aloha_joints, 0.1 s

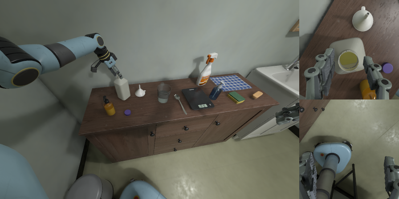R joints 29 0 86 0 -115 0, 515 -241 1099, 0 0 -100, 0 -100 0, 104. L joints 18 39 62 48 -69 -35, 500 546 994, 32 -9 -94, -26 -97 0, 50. Torso joints 703. Camera 136 46 1383, 56 40 -73, 57 -82 0
[0.312, 0.676, 1.077, 0.839, -1.203, -0.609, 0.48, 0.513, 0.001, 1.496, 0.000, -2.007, 0.000, 1.00, 0.703]

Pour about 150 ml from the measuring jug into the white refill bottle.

[0.280, 0.717, 1.159, 0.872, -1.243, -0.572, 0.48, 0.512, 0.000, 1.497, 0.000, -2.008, 0.000, 1.00, 0.703]
